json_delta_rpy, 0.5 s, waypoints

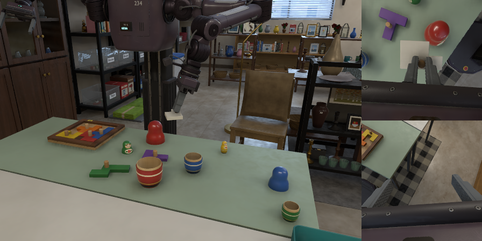R 302 -510 391, 64 22 -73, 54 -81 23, 110. L 387 311 142, 18 -29 -94, -86 -52 0, 13. Base. Camera 1236 663 446, -87 -34 -36, -37 93 0

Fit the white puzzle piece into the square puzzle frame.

{"right": {"position": {"x": 0.3, "y": -0.4, "z": -0.4}, "rotation": {"roll": 0.0, "pitch": -0.1, "yaw": 0.0}}, "left": {"position": {"x": -3.4, "y": -195.5, "z": 4.7}, "rotation": {"roll": -0.5, "pitch": 0.4, "yaw": 28.7}, "grip": 0.00}, "base": {"forward": -0.1, "left": 0.0, "turn_left": 0.0}}
